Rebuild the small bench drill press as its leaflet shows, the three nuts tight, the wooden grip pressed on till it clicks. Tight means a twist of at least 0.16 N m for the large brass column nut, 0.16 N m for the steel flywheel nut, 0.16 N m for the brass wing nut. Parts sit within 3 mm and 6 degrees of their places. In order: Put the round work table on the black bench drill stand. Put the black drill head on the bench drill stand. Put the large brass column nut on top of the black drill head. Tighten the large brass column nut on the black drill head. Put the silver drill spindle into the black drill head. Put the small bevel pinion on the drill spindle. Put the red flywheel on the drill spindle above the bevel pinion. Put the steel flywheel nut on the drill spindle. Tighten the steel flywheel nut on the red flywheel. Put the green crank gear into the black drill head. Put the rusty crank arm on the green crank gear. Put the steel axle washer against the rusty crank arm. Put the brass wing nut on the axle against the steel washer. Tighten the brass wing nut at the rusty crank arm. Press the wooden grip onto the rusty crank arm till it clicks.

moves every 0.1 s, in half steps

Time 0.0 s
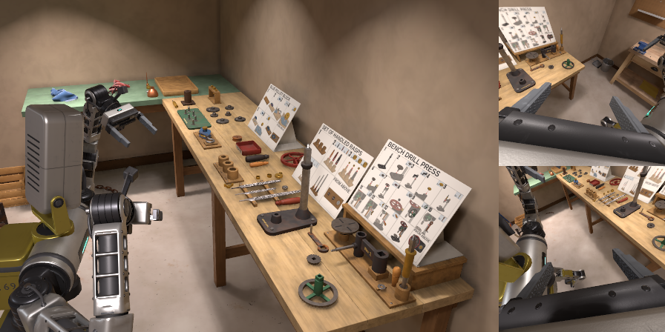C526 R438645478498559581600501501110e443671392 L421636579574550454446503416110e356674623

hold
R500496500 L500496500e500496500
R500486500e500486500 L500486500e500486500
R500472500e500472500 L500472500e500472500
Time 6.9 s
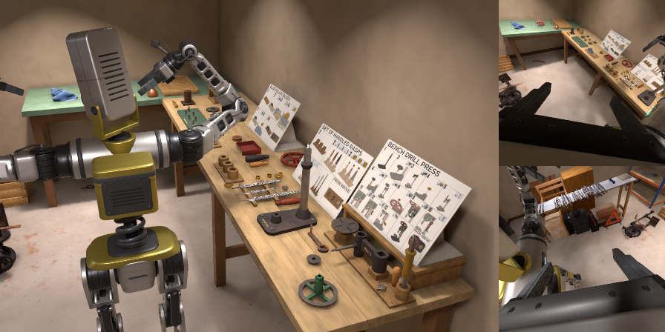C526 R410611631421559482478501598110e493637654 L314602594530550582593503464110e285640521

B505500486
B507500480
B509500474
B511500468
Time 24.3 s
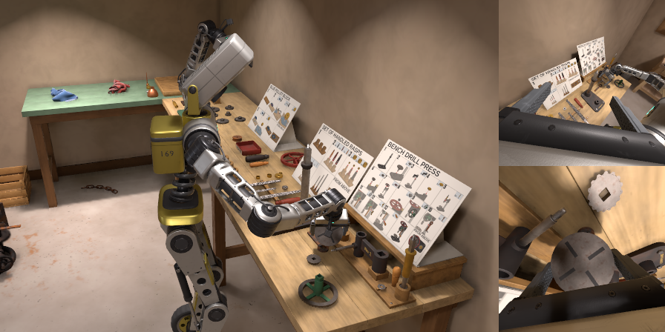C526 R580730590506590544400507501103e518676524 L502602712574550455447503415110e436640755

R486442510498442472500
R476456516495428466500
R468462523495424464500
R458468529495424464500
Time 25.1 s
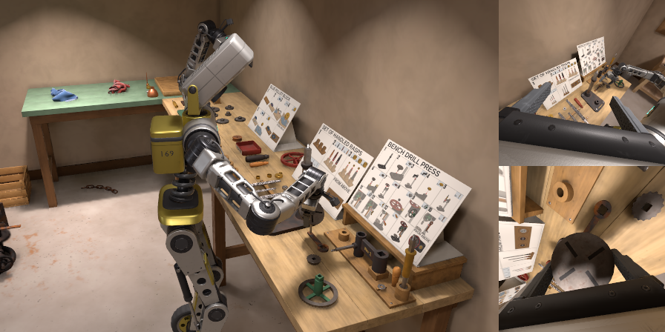C526 R563718602505590543471542414103e517672521 L502602712574550455447503415110e436640755

R443484545497424466500
R441486547495424466500
R441488549497424464500e512498512
R443492551497424466500e516500518
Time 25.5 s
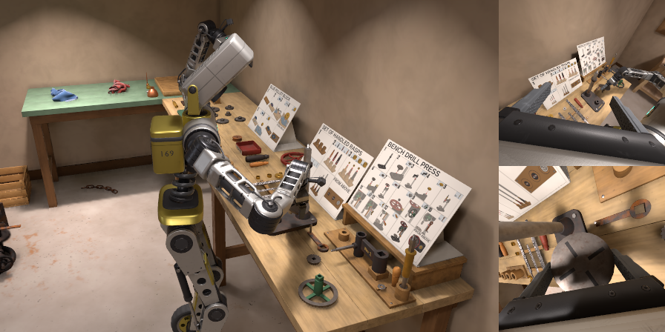C526 R550716613505590543534539414103e519672523 L501602712574550455447503415110e436640755

R445498553497424466500e520506526
R447502555497424466500e525508532
R451506555497424466500
R459514553497424466500
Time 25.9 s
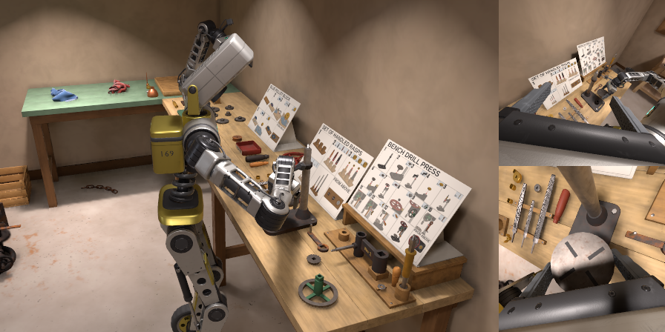C526 R539718625503591542584521450103e524674530 L501602712574550455447503415110e436640755

R467522549497426466500
R477526536497434470500
R486526520500448476500
R496516508500472486500
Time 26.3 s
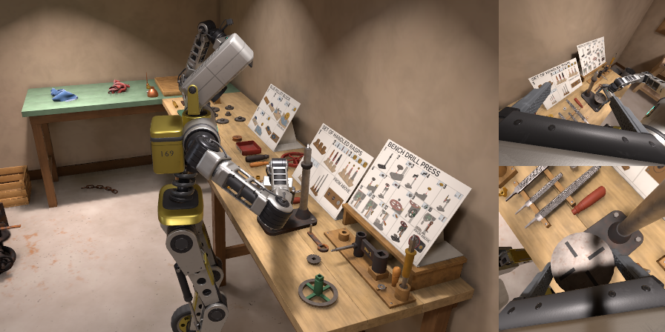C526 R535725632503591542600501491103e527677537 L501602712574550455447503415110e436640755

R498502502500490496500
R500494500
hold
R500496498
R500502498500502500500
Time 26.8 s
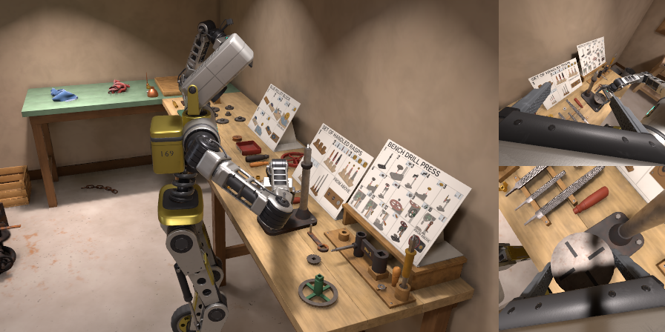C526 R535725632503591542600500493103e527677537 L501602712574550455447503415110e436640755

R502510496
R502512498
R500510498
hold
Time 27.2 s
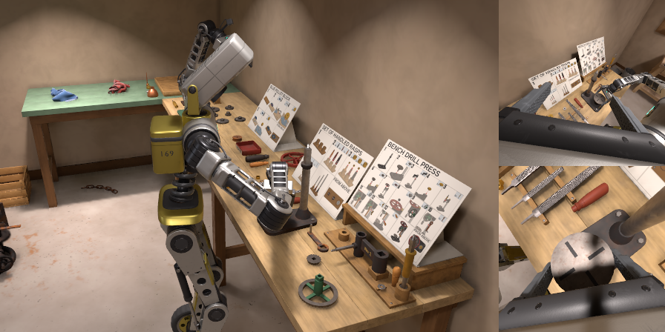C526 R535728632503591542600500493103e526678537 L501602712574550455447503415110e436640755

hold
hold
R500508500498500498500
R500522500
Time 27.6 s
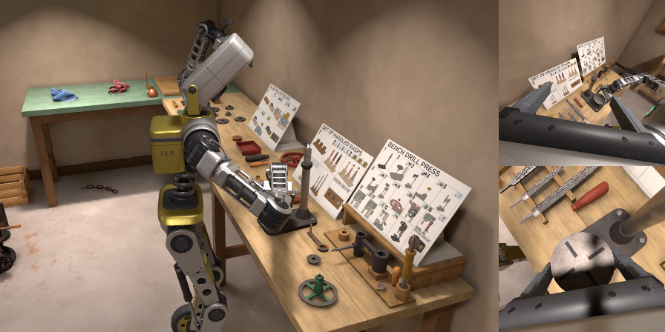C526 R535729632503591541600500493103e526679537 L501602712574550455447503415110e436640755

R500526498
R500520498
hold
R500500498
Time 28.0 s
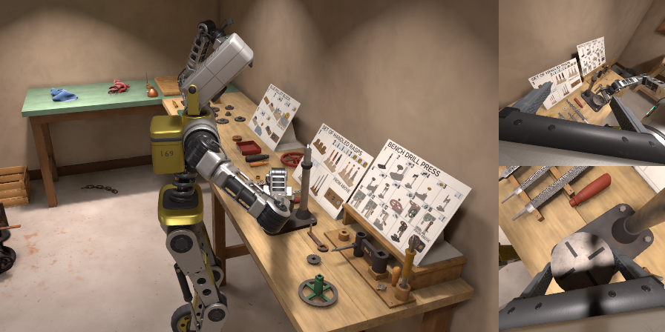C526 R535734632503591541600500493103e525681537 L501602712574550455447503415110e436640755

R500498498500500500500
hold
hold
R500502500500500500514
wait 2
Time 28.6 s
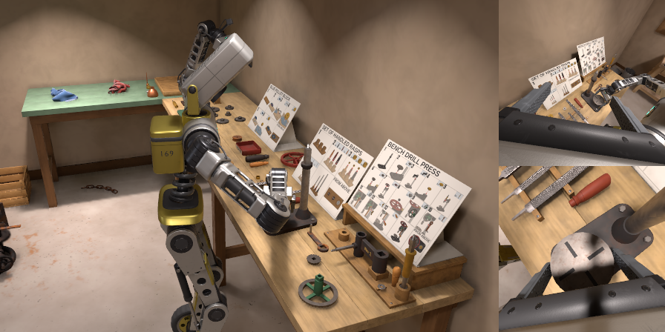C526 R535734632503591542600499493110e525681537 L501602712574550455447503415110e436640755

hold
R500498498
R500482494
R500462488
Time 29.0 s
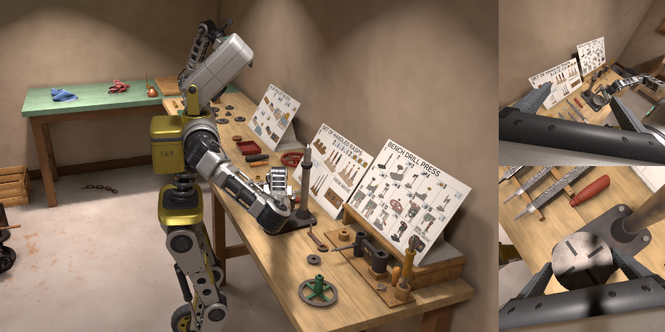C526 R535731631503591541600499493110e525680537 L501602712574550455447503415110e436640755

R500446484498508502500
R504438476494520508500e512464490
R517442462486546514500
R535452445478570520460
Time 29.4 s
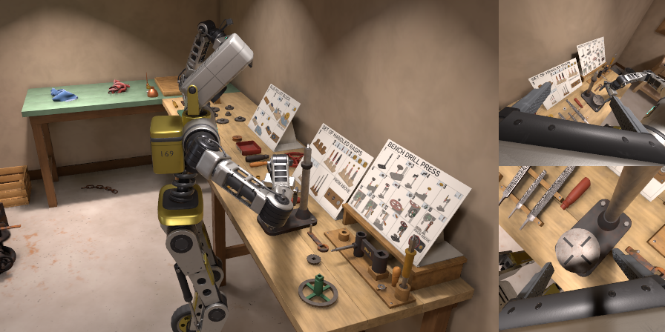C526 R538719624506594534595506468110e527673534 L501602712574550455447503415110e436640755

R555460431476582520460
R571464421476586516460
R583470419478586512473
R591474416478584508500
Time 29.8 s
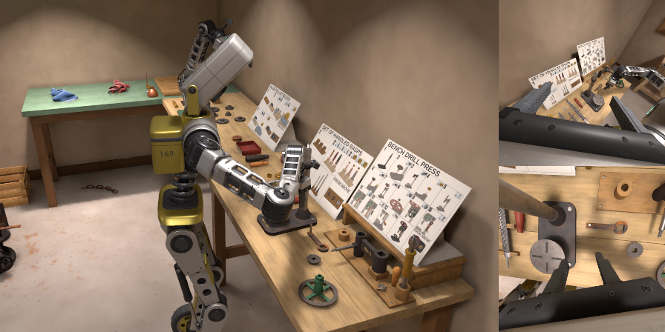C526 R554711607509599512555505416050e528667532 L501602712574550455447503415110e436640755

R597478418480582502500
R601484422482580496500
R603490424482578492500
R605496426482578490500
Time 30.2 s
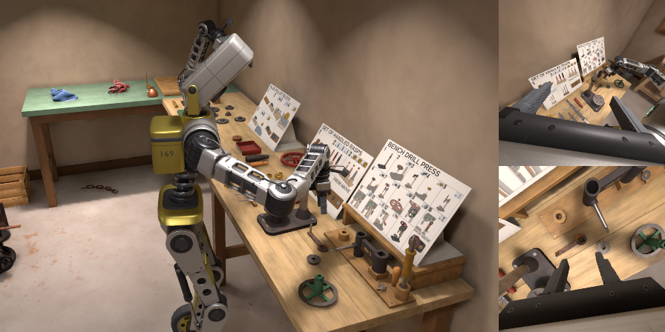C526 R576708589512599492497492400050e530663533 L501602712574550455447503415110e436640755

R607506430484580486500
R607514432484580480500
R605526434484578476500
R601540436484578472500
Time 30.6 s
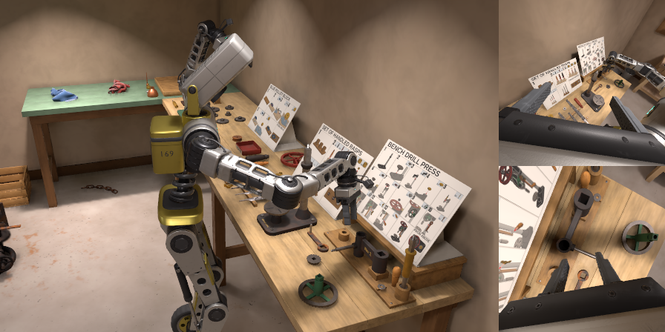C526 R599712574514595472439486422050e535662541 L501602712574550455447503415110e436640755

R587552444483576468500
R569556455485568466500
R545552467487554470500
R526542478490538476500
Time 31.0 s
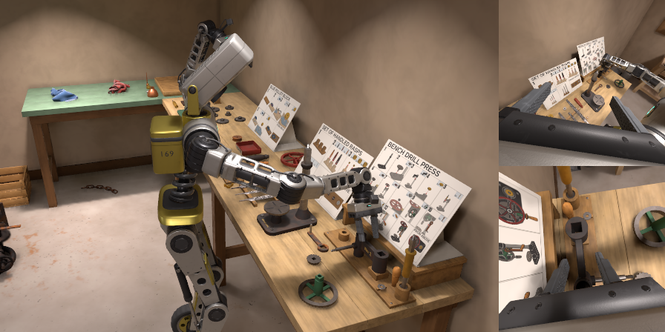C526 R611723565516588455408497461050e539666555 L501602712574550455447503415110e436640755

R512524490494520486500
R504510498
hold
hold
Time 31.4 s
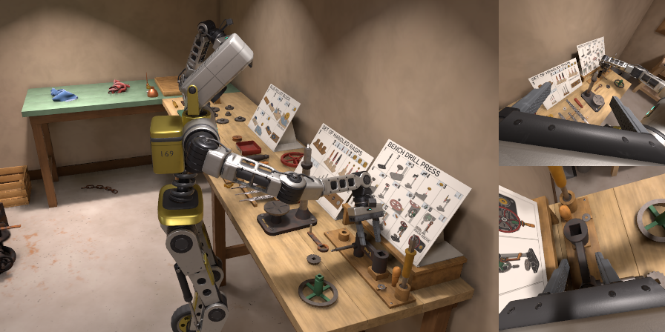C526 R612725564517587453406500466050e539668557 L501602712574550455447503415110e436640755

R502512498
R504526496500498498500
R506536492
R506540488
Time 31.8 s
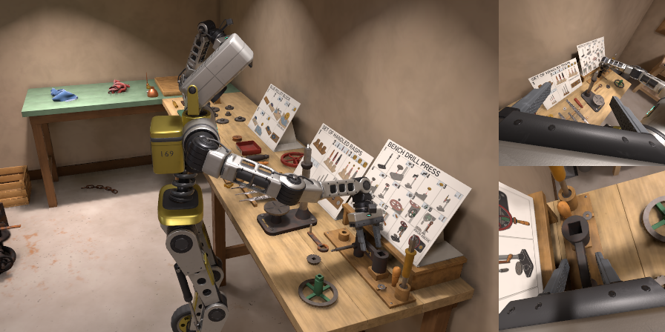C526 R613731563518586453406501465050e539669558 L501602712574550455447503415110e436640755

R504538488
R504530492
R504518496
R502506498500500500460
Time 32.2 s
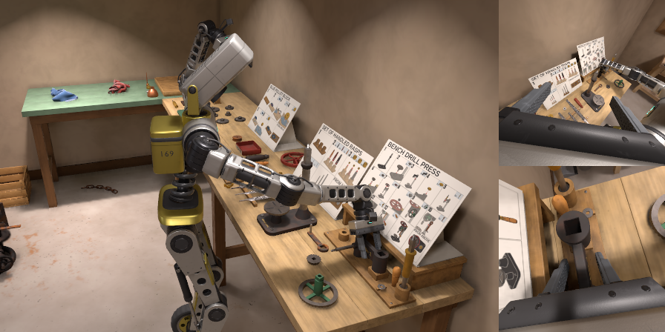C526 R614737561518586453406501465050e539672561 L501602712574550455447503415110e436640755

R500500500500500500460
R500500500500500500460
R502500500500500500485
hold
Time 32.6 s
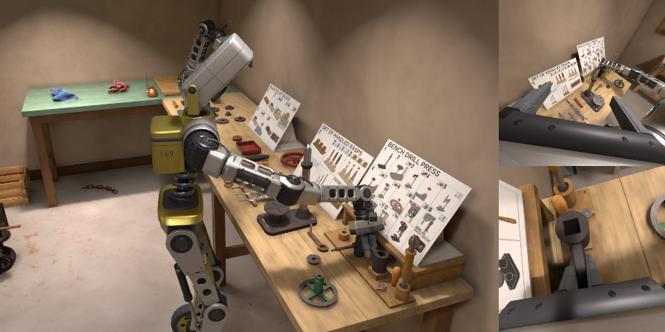C526 R614737561517586453406500466016e539672562 L501602712574550455447503415110e436640755

hold
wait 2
R500482500
R500462500
R502436500500498500500
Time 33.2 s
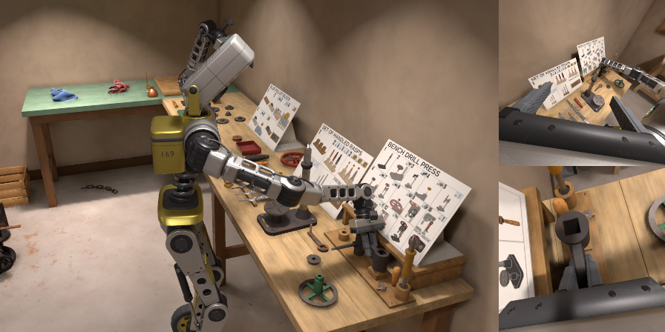C526 R614733561517587453406500465016e539671560 L502602712574550455447503415110e436640755

R498418506502494500500
R488406518504480502500
R474408528506466506500
R463408543506460508500
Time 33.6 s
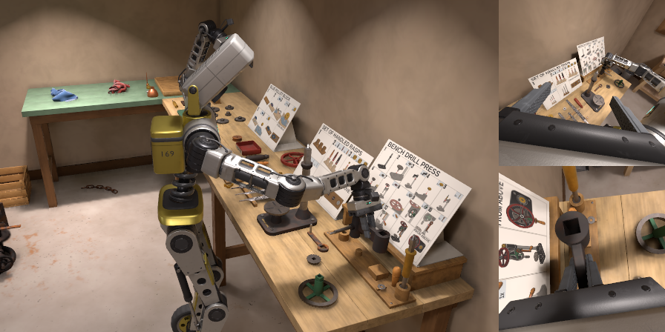C526 R610716565522589461414499449016e538665549 L502602712574550455447503415110e436640755

R453406553506462508500
R447402561506464504500
R445404563504464504500
R443408567504464504500
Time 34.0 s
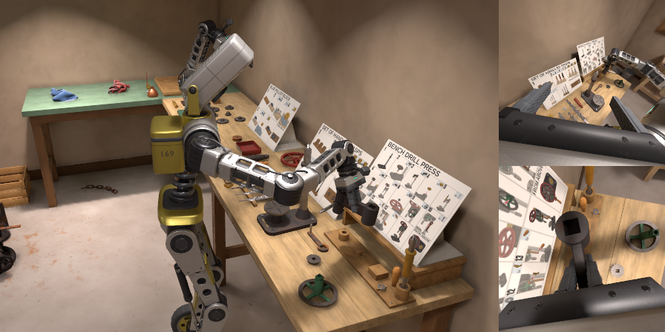C526 R599698578528592471432498427016e536659541 L502602712574550455447503415110e436640755

R445408569504466502500e502462494
R443410569504468500500e504440494
R443410571502468500500e504424500
R441412573502466500500e504422508
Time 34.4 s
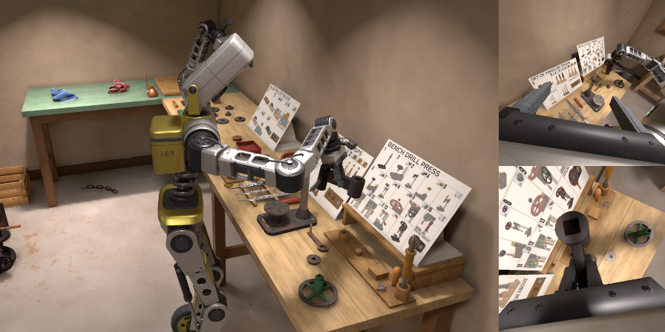C526 R587680592533593481452499412016e536647540 L502602712574550455447503415110e436640755

R441414577502466498500e502422514
R439418579502466496500e500426518
R437420579502466496500e500430526
R435424583502464496500e503442534
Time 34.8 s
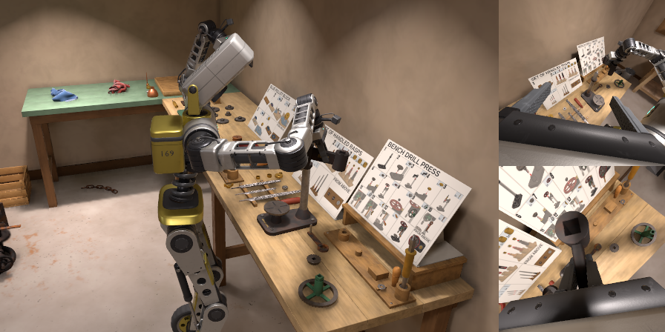C526 R574665609538592492477501403016e537632544 L502602712574550455447503415110e436640755

R435430585502462494500e499440538
R433440587502458492500e497442540
R431450587500456492500e499456542
R433470581500456490500e503474542
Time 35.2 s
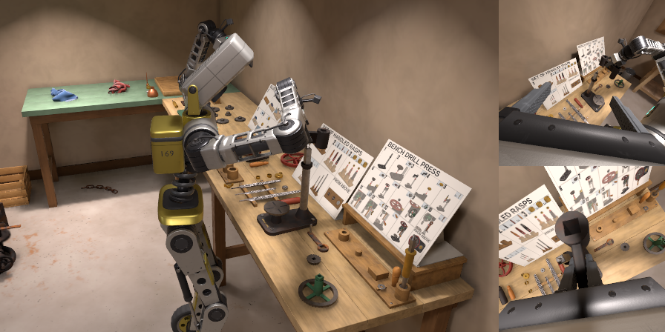C526 R560655628543590506509502400016e537622553 L502602712574550455447503415110e436640755

R441490569500456488500e505490534
R459508547500462488500e506504518
R476516526500472490500e504508504
R490510510500486496500e502506498
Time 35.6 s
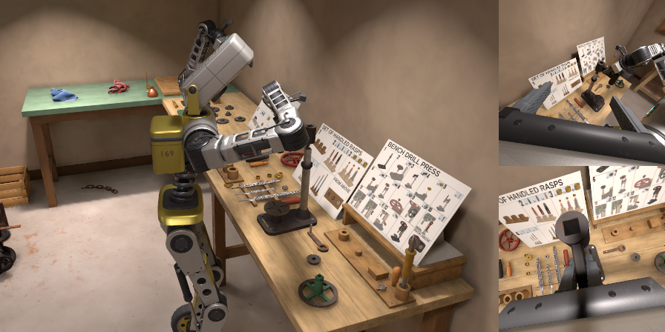C526 R552659637547587517534500406016e538622557 L502602712574550455447503415110e436640755

R496498502500496498500e500500498
Re500498498
hold
hold
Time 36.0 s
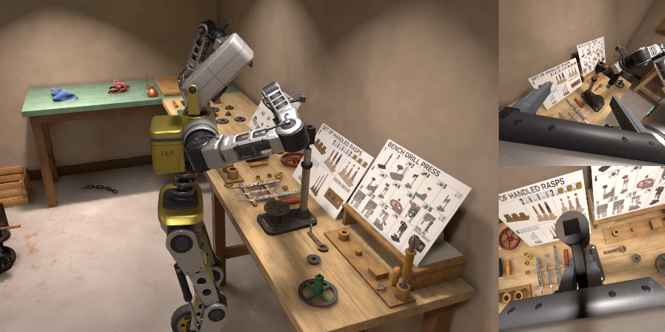C526 R552659637547587517534500406016e538623557 L502602712574550455447503415110e436640755

R498508500
R498524498
R496528498
R498518498
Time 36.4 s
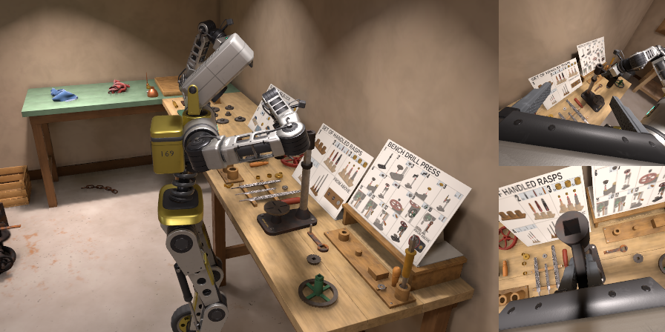C526 R552665637547587517534500406016e539625557 L502602712574550455447503415110e436640755

R496506500
hold
hold
hold
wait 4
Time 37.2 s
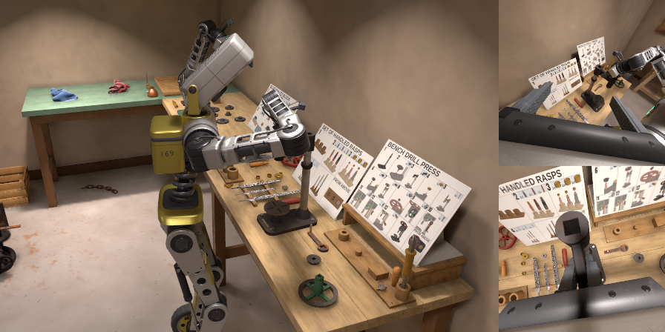C526 R552666637547587517534500406016e540626557 L502602712574550455447503415110e436640755

R496508498e500500498
R496528500e502508500
R496544500e506522498
R498546500e506524498
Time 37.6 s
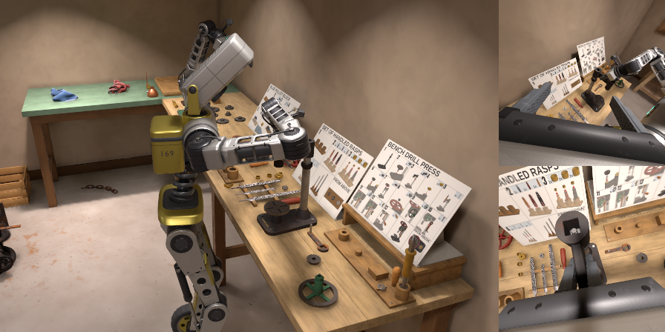C526 R552674637547586517534500406016e540629557 L502602712574550455447503415110e436640755

R498540500e504518500
R496528500e504516500
R496510500e502508500
Re500498500
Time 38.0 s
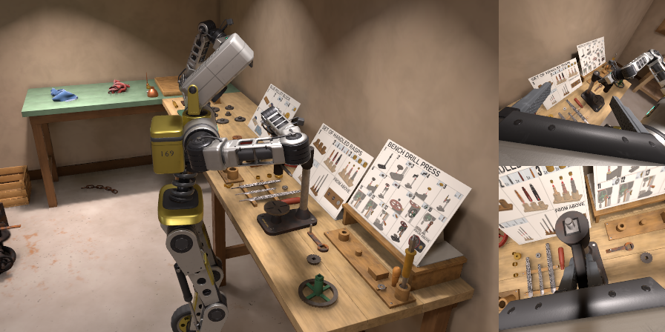C526 R552681637547586517534500406016e541634557 L502602712574550455447503415110e436640755

R498492498500500498500
hold
hold
R498500500500500500534
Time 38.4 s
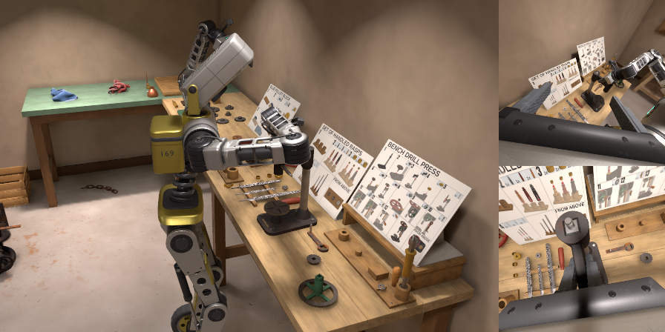C526 R552681637548586517534500406016e541633557 L502602712574550455447503415110e436640755

hold
hold
hold
R498500498 L502504500502502500460
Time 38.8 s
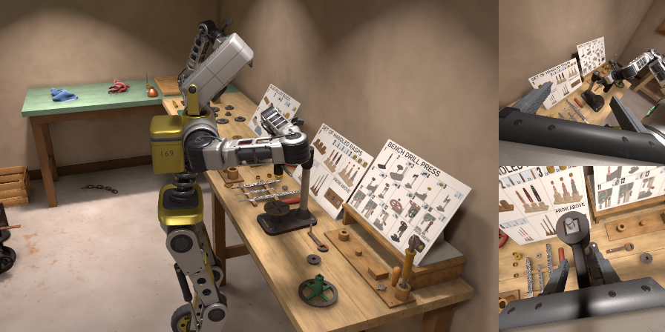C526 R552680637548586517534500406050e541633557 L501602712574550455447503415110e436640755

R494484498 L504518502516508500460
R488466496 L510534506528514502460
R486458494 L516550510528516502487
R486454492 L518562510522514502500
